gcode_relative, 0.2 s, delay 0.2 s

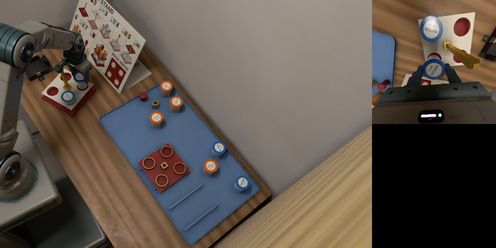R 440 308 121, 0 1 -100, -48 88 0, 56. Base. Camera 262 -564 1330, 33 34 -88, 85 -52 12

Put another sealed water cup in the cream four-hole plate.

G91 G1 X0.6 Y0.4 Z-11.2 A0.0 B0.0 C0.0 S46.0
